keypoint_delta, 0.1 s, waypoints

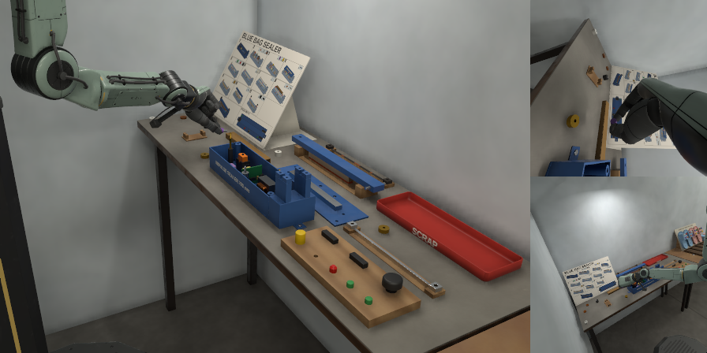R -129 581 1531, 58 77 27, -18 -20 96, 1, tips 19 41 148, 22 67 151, 8 54 76, -13 52 67. Base. Camera 671, 1 43 90, 100 -2 0

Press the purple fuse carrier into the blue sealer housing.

R504489501491509488498509480t501510497i502489496m500499501r500500500 B499500500
